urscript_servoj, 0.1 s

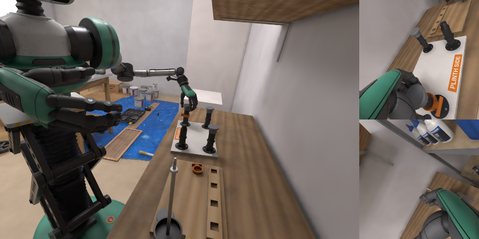R joints 17 16 -4 134 51 -71 94, 459 -52 410, 17 99 -3, 91 -17 -39, 96, tips 15 -12 123, 21 106 124, 4 106 125, -13 107 122, -28 104 102. L joints -43 41 64 92 89 -74 -57, 220 627 133, 1 0 -100, -97 22 -1, 59, tips 14 -10 124, 21 -84 125, 4 -84 125, -12 -84 122, -27 -84 109. Torso joints 317. Base. Camera 748 -215 503, -51 75 -42, 80 59 9
servoj([0.3004, 0.2758, -0.0674, 2.3354, 0.8833, -1.2388, 1.6454]) # right
rq_move(0) # right
set_thumb([0.015, -0.012, 0.123]) # right
set_index([0.021, 0.106, 0.124]) # right
set_middle([0.004, 0.106, 0.125]) # right
set_ring([-0.013, 0.107, 0.122]) # right
set_little([-0.028, 0.104, 0.102]) # right
servoj([-0.7441, 0.7112, 1.1096, 1.6115, 1.5518, -1.2970, -0.9876]) # left
rq_move(97) # left
set_thumb([0.014, -0.010, 0.124]) # left
set_index([0.021, -0.084, 0.125]) # left
set_middle([0.004, -0.084, 0.125]) # left
set_ring([-0.012, -0.084, 0.122]) # left
set_little([-0.027, -0.084, 0.109]) # left
set_torso([0.317])
set_base([0.000, 0.000, 0.0000])

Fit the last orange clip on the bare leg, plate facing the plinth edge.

servoj([0.2994, 0.2758, -0.0672, 2.3354, 0.8836, -1.2383, 1.6449]) # right
servoj([-0.7519, 0.7126, 1.1291, 1.6259, 1.5548, -1.3111, -0.9745]) # left
rq_move(119) # left
set_thumb([0.015, -0.014, 0.124]) # left
set_index([0.021, -0.079, 0.125]) # left
set_middle([0.004, -0.080, 0.125]) # left
set_ring([-0.012, -0.080, 0.122]) # left
set_little([-0.028, -0.082, 0.109]) # left
set_base([0.000, 0.000, -0.0002])
